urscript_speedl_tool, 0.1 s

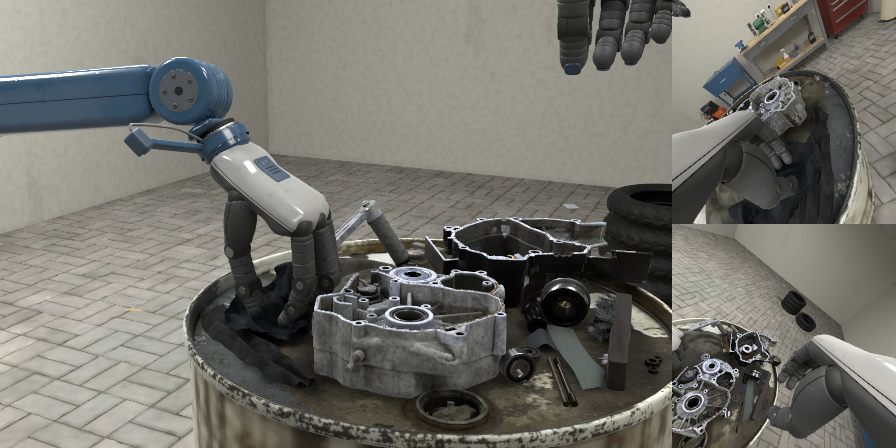R 217 32 696, 0 100 0, 46 0 89, 42, tips 21 35 177, 30 99 178, 6 98 178, -18 99 173, -39 103 155. L -73 343 856, -3 100 1, -91 -3 40, 22, tips 22 -45 176, 30 -87 177, 6 -90 177, -17 -86 173, -40 -89 155. Camera 366, 0 27 96, 100 0 0

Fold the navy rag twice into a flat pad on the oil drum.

speedl(in_tool([0.001, 0.000, 0.000, 0.00, 0.00, 0.00]), a=5) # right
rq_move(176) # right
set_thumb([0.000, 0.000, 0.000]) # right
set_index([0.000, 0.000, 0.000]) # right
set_middle([0.000, 0.000, 0.000]) # right
set_ring([0.000, 0.000, 0.000]) # right
set_little([0.000, 0.000, 0.000]) # right
speedl(in_tool([0.002, 0.004, -0.001, 0.00, 0.00, 0.00]), a=5) # left
rq_move(211) # left
set_thumb([0.000, 0.012, -0.001]) # left
set_index([0.000, 0.000, 0.000]) # left
set_middle([0.000, 0.000, 0.000]) # left
set_ring([0.000, 0.012, 0.000]) # left
set_little([0.000, 0.000, 0.000]) # left
